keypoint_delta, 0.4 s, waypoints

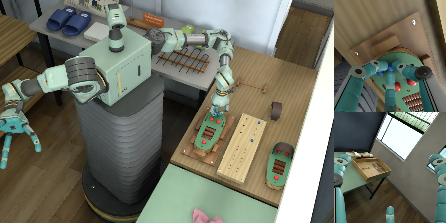R -444 927 649, 18 7 -98, -98 1 -18, 142, tips 0 -82 147, 71 41 147, -71 41 147. L 304 1387 1237, 0 100 1, 92 1 -40, 9, tips 0 12 147, 12 -7 147, -10 -6 147. Base. Camera 2268, 3 75 67, 100 -4 0

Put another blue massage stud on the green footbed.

R500500500 L500501500508500495490500503t500505500i505498500m496498500 B500500500
